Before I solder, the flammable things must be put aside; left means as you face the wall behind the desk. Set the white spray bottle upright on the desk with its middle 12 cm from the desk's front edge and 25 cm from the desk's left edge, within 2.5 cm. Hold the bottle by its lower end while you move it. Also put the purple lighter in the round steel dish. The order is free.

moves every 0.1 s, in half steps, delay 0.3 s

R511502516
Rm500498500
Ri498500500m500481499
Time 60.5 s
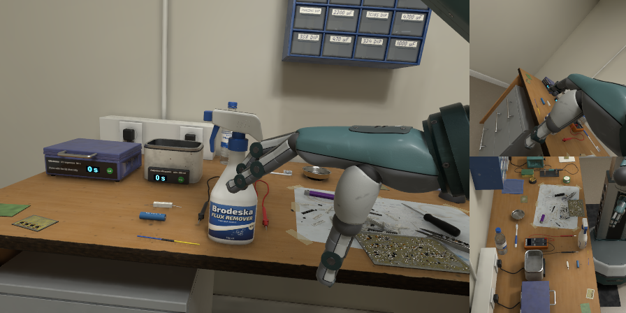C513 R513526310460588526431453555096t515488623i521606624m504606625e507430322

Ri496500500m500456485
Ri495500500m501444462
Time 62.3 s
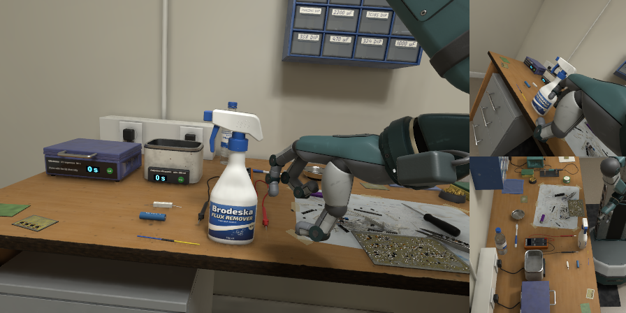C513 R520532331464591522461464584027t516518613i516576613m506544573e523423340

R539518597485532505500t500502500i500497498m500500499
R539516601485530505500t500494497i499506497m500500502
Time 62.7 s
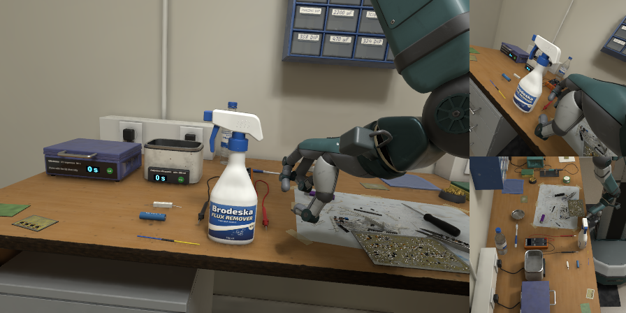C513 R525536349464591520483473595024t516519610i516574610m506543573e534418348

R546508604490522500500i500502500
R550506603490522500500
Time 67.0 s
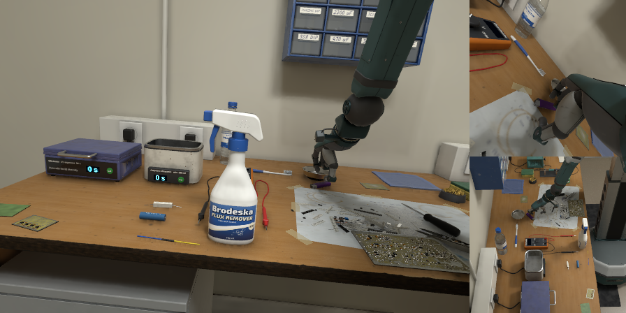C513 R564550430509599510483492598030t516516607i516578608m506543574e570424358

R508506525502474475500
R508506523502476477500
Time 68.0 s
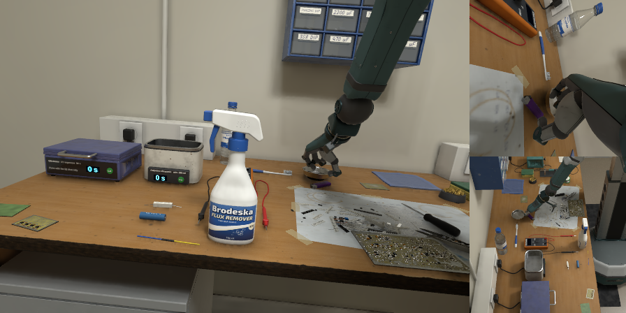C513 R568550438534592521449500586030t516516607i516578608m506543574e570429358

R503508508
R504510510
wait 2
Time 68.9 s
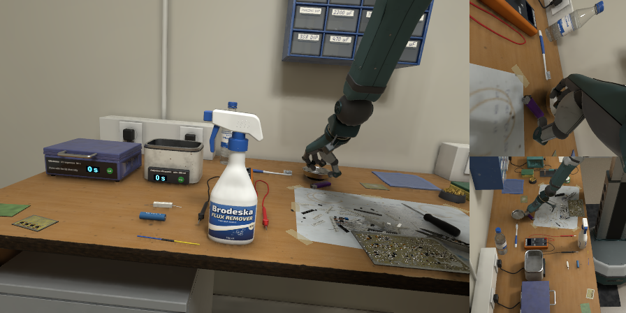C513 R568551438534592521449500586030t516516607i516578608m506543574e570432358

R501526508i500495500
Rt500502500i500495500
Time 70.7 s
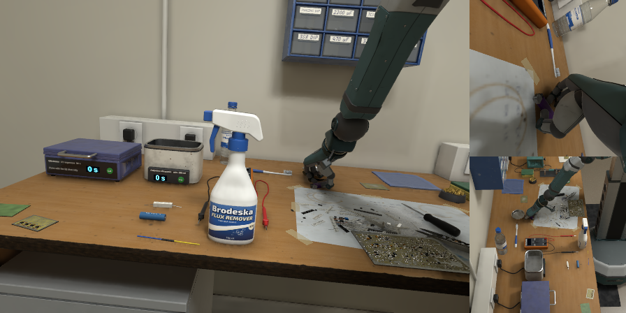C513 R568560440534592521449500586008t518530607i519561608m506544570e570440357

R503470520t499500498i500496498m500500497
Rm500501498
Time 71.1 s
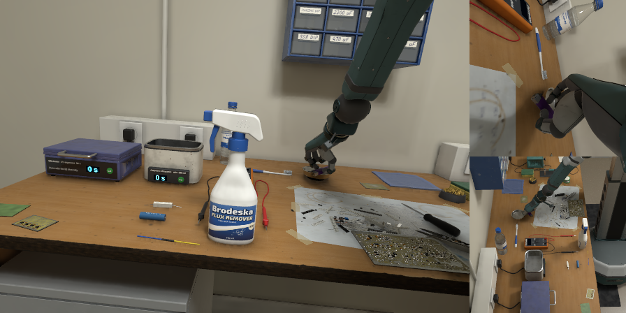C513 R568547444535591521449500586008t518529607i518561608m506544566e571430358

hold
hold
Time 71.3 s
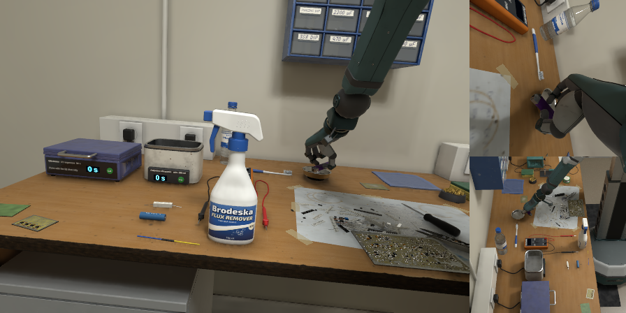C513 R568547444535592521449500586009t518529606i518561608m506544565e571430358

R505496530506498497500
R511488555513496496500
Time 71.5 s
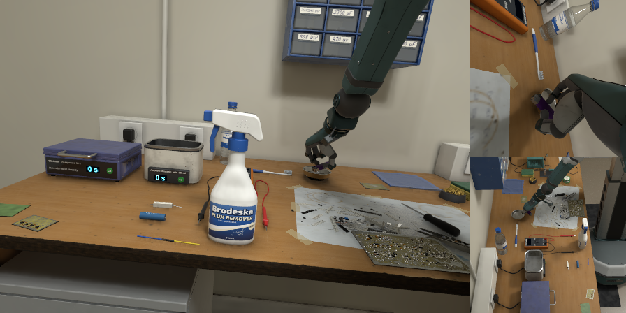C513 R569547444535592521449500586009t518529606i518561608m506544565e571430358

R514490573519494493500
R515500577521492490500
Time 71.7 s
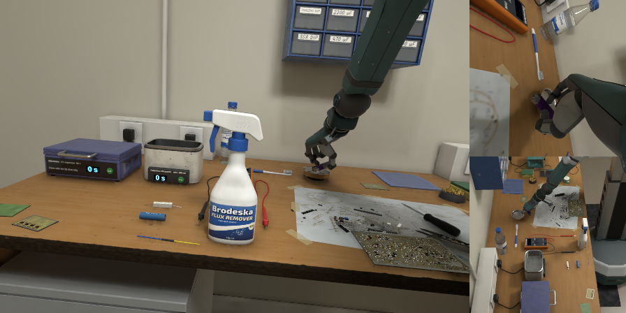C513 R569546446535591522448499586009t518529606i518561608m506544565e571431358

R510526559515494493500t499502499i501495498
R506552535510498496500t499503499m500500499
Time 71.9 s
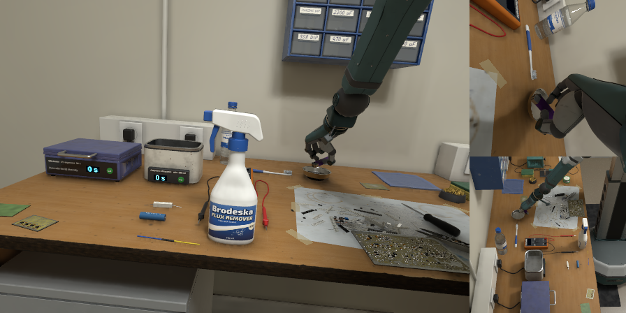C513 R570544453537588529447494584009t518529606i518561608m506544565e572435358

R503554520t499504498i501494497
R500544514t500505497i501493496m500500498
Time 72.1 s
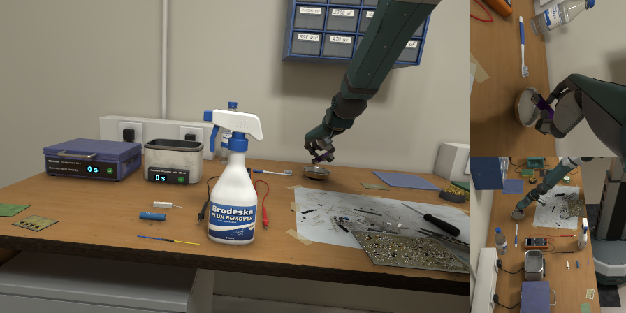C513 R572545459539585535445491583009t518529606i518561608m506544565e572444356

R500528512t500502498i501495497
Rt500500499i501496498
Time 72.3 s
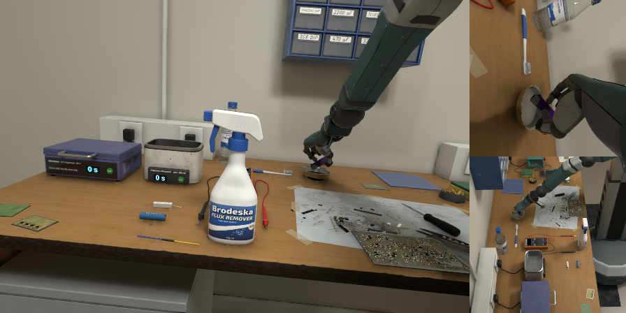C513 R572550460539584537444490583008t517529607i518561608m506545564e572454353

Rm500500501
Rm500500502
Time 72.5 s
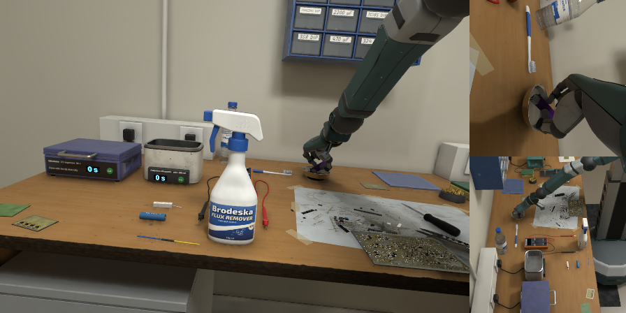C513 R572553460539584537444490583008t518529607i518561608m506545563e572458351

Ri500497499m500500501
Rt500501500i500499500
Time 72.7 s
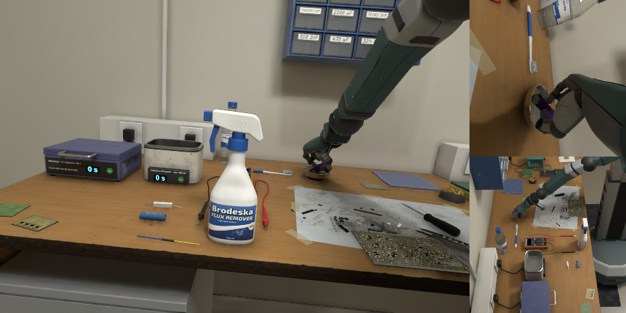C513 R572553460539584537444490582009t518529607i518561608m506545563e572458351

Rt500499500i500501500m500500499
Rt500497501i500504500
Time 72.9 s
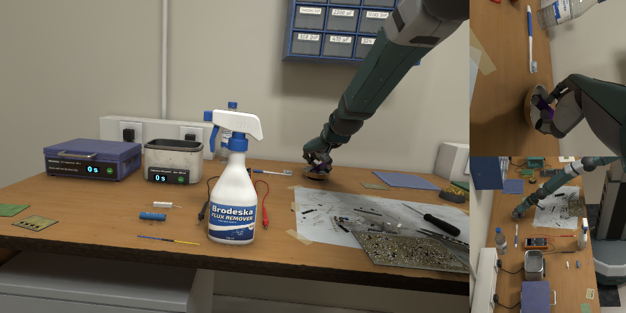C513 R572553460539584537444490582009t518528607i518560608m506545564e572458351

Rt499494500i499506500m500500499
Rt499494501i499510500m500499504
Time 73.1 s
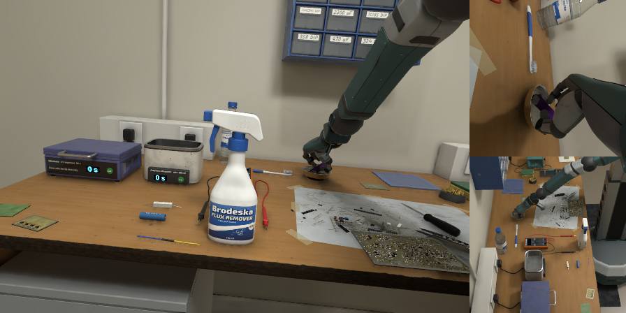C513 R572553460539584537444490582009t518528607i518561608m506545564e572458351

Rt499496499m500499507
Rm500498507
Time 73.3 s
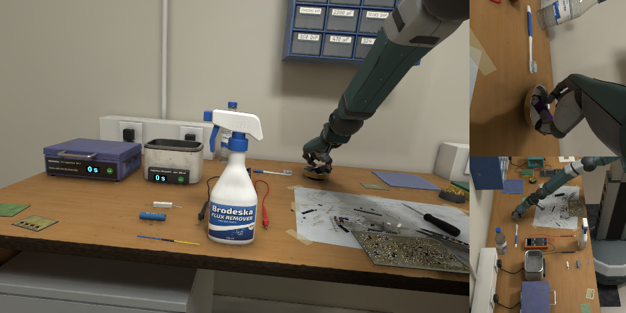C513 R572553460539584537444490582014t518526607i518564608m506545563e572458351

Rt500500499m500500506
Rm500500504
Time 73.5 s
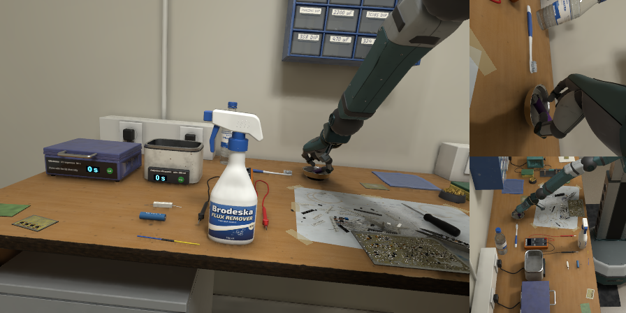C513 R572553460539584537444490582020t517522608i517570608m506543567e572458351

R500508512m500501503
R497490509500500502500
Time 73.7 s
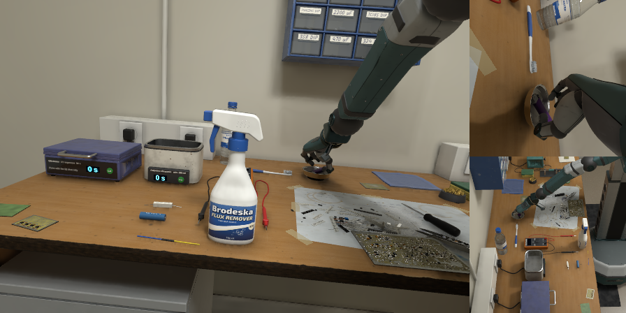C513 R572553460539584537444490582020t517522607i517571608m506543571e572458351

R494468501501502504500
R488452478502508514500
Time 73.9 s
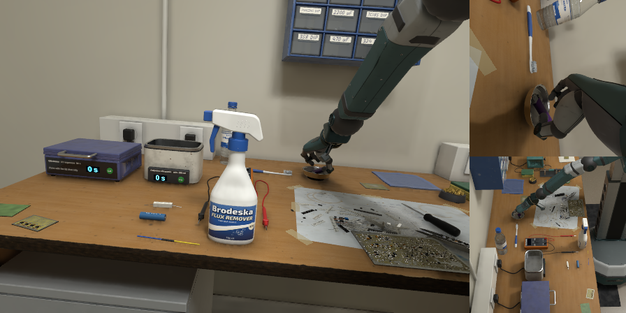C513 R572552460539584537444490582020t517522607i517572608m506543573e572457352

R484450452502514522500
R479460437500518526500
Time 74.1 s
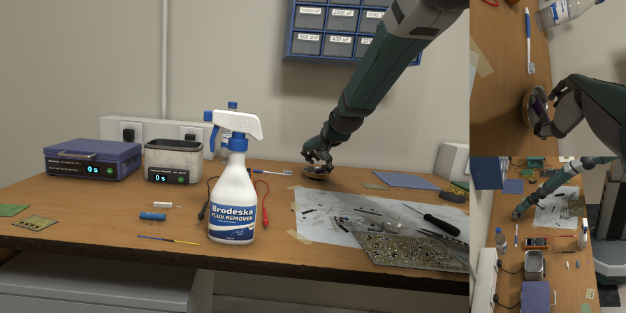C513 R571548460538584537445488583021t517522607i517572608m506544574e572449355

R476474431501518530500
R476486433501518532500
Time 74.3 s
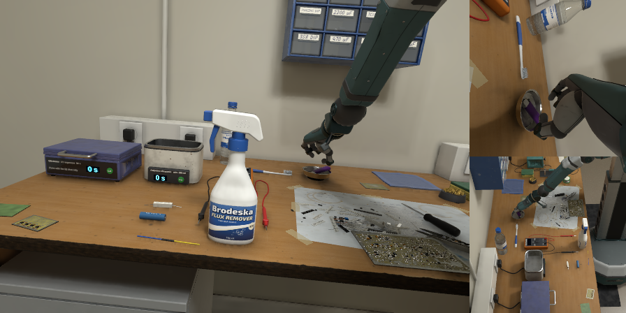C513 R569542454533587537451483585021t517522607i517572608m506544574e571435358

R476496433499518533500
R476502433499518533500
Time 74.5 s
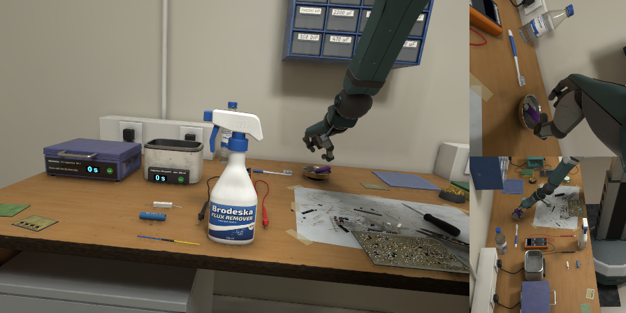C513 R566539446526590536459477588021t517522607i517572608m506544574e570425358

R477504435501518532500
R477506435501516532500
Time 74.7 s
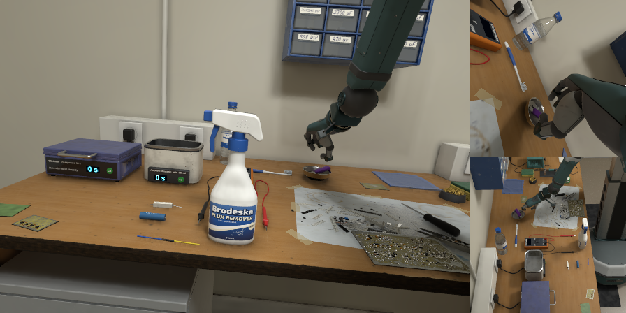C513 R563537439517592535468472590021t517522607i517572608m506544574e569419358

R477508437499516533500
R477510437499516533500
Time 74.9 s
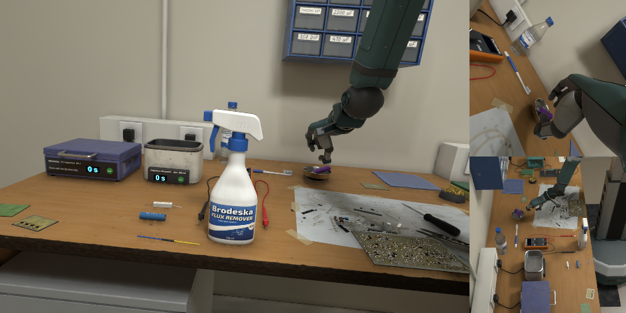C513 R559537431508593535478468592021t517522607i517572608m506544574e568417358

R477512439499516533500
R478512441499514533500
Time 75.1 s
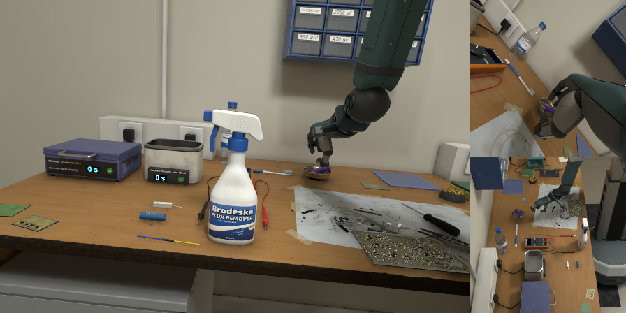C513 R556538424499594535488465593021t517522607i517572608m506544574e566415358

R480512441499514533500
R480514441500514535500
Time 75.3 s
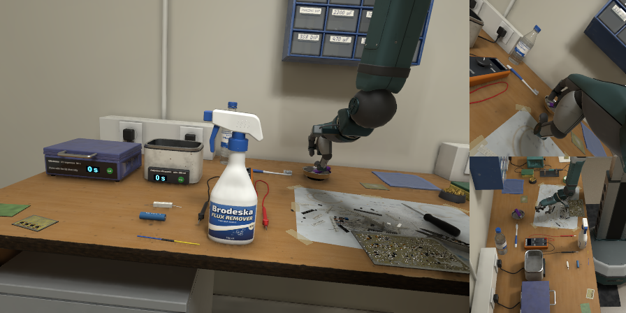C513 R553538417490593535498464593021t517522607i517572608m506544574e565415358

R480516441500514535500
R480516443499512533500
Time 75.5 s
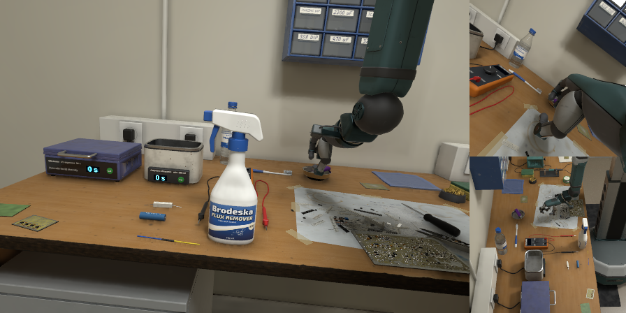C513 R550539410480591536507465593021t517522607i517572608m506544574e563415357

R478516443499512533500
R478516443498512535500
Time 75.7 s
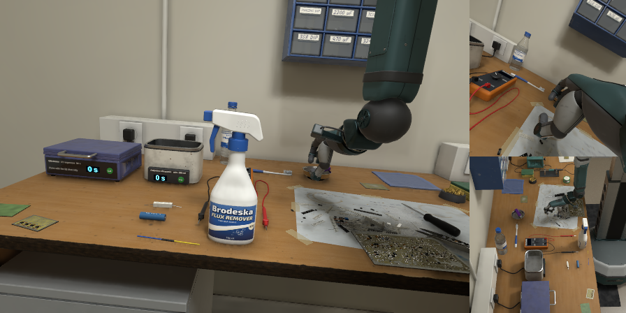C513 R547540403471588538517466593021t517522607i517572608m506544574e562418357

R480516444498512535500
R480518444498510535500
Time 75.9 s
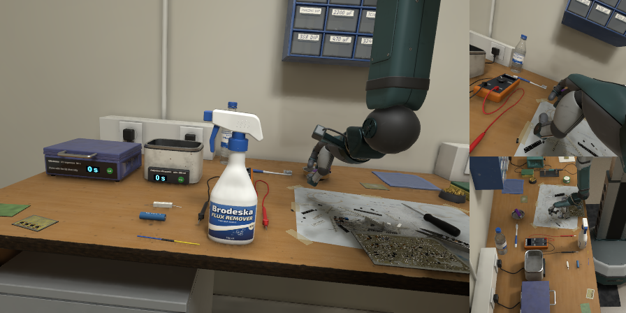C513 R544541396462584539525469592021t517522607i517572608m506544574e560420357

R480520444496510535500
R480520444496508535500
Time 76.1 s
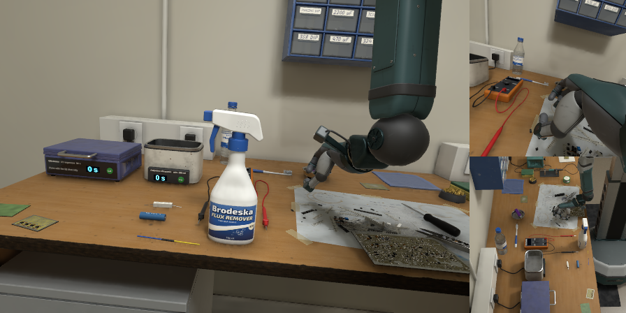C513 R541542390453578540533474591021t517522607i517572608m506544574e557424357

R483520446496508535500
R483518450495506533500
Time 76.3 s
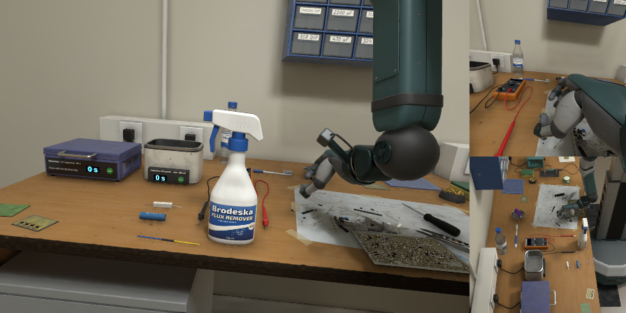C513 R539543383444572541540480589021t517522607i517572608m506544574e555428356

R484518454495504529500
R487518462494504525500
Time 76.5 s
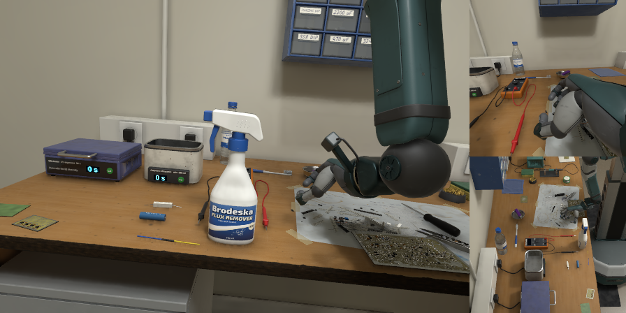C513 R536545377437565542545487588021t517522607i517572608m506544574e552433355

R493514473495502521500
R498508488
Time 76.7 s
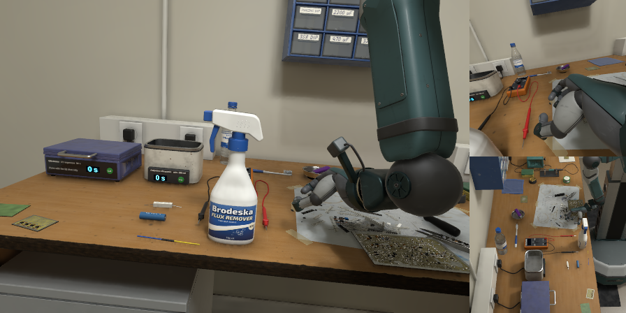C513 R533546372430558542548493588021t517522607i517572608m506544574e549437354

R504506499499500504500
hold
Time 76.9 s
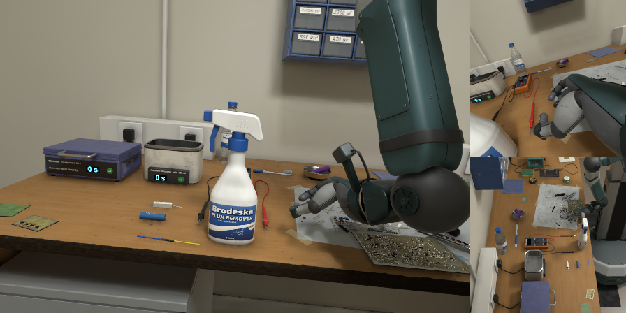C513 R532547368427553542549499587021t517522607i517572608m506544574e548440352

hold
hold
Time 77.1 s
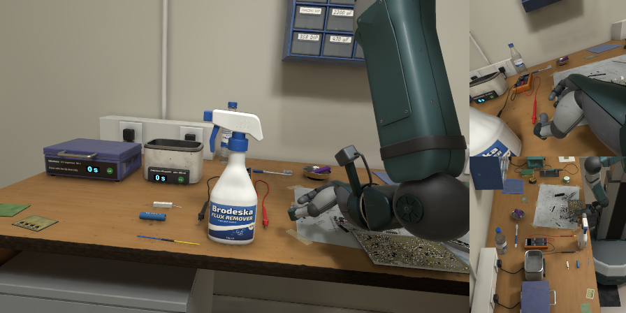C513 R531547367426552542550500587021t517522607i517572608m506544574e547441352

hold
R507502505
R509502505
R509502505
R509502505500500500500
hold
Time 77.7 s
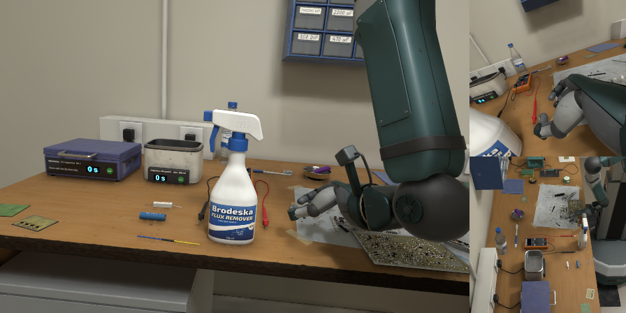C513 R531547367426552542550500587021t517522607i517572608m506544574e547441352

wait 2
Rt500499504i499503506m500500505
Rt501490513i499514514m499503521
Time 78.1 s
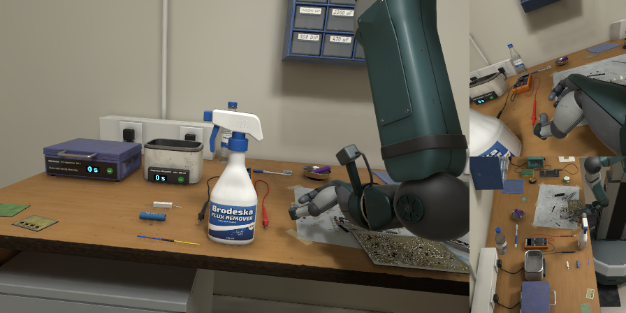C513 R532547367426552543550500587021t517522607i517572608m506544574e548441352

Rt501478517i501526516m498523542
Rt500471512i503529509m498555544
Rt500476504i505518502m499553529
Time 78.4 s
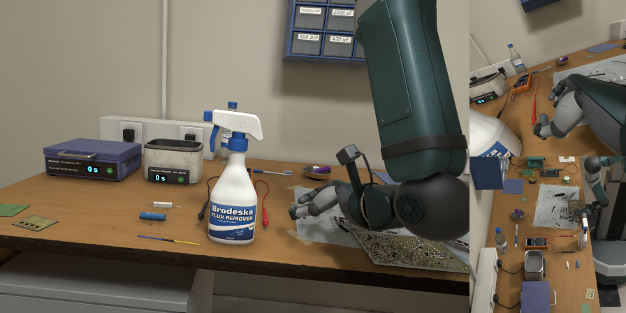C513 R532547367426552543550500587025t517520612i516577615m506543581e548441352

Rt498486499m500539509
Rt498494499i502501500m500518500
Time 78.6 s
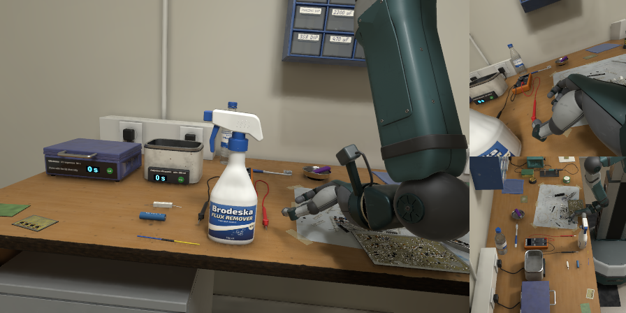C513 R532547367426552543550500587064t518502624i517598625m504564616e548441352

hold
Rm500504500
